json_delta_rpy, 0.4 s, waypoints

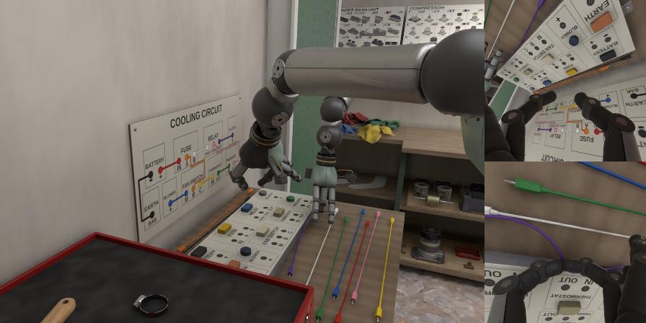R 485 -97 46, 5 15 -99, -23 96 13, 0, tips 0 -11 130, 23 88 140, 0 3 133, -23 88 140. L 607 222 238, 28 -47 -83, 78 62 -9, 24, tips 0 22 145, 23 -102 129, 0 -20 146, -23 -101 131. Base. Camera 381 1023 544, 29 -91 -29, -95 -30 1

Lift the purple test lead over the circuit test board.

{"right": {"position": {"x": -0.3, "y": 0.4, "z": -0.4}, "thumb": {"thumb_x": 0.0, "thumb_y": 8.2, "thumb_z": -5.4}, "index": {"index_x": 0.0, "index_y": -7.7, "index_z": 4.1}, "middle": {"middle_x": 0.0, "middle_y": -15.5, "middle_z": -10.9}, "ring": {"ring_x": 0.0, "ring_y": -7.7, "ring_z": 4.1}}, "left": {"position": {"x": -0.1, "y": 0.2, "z": -0.1}, "rotation": {"roll": -0.1, "pitch": -0.1, "yaw": -0.5}, "thumb": {"thumb_x": 0.0, "thumb_y": 0.7, "thumb_z": 0.0}, "index": {"index_x": 0.0, "index_y": 0.3, "index_z": 0.7}, "middle": {"middle_x": 0.0, "middle_y": -0.3, "middle_z": 0.1}, "ring": {"ring_x": 0.0, "ring_y": -1.0, "ring_z": -0.6}}, "base": {"forward": 0.2, "left": 0.1, "turn_left": 0.0}}
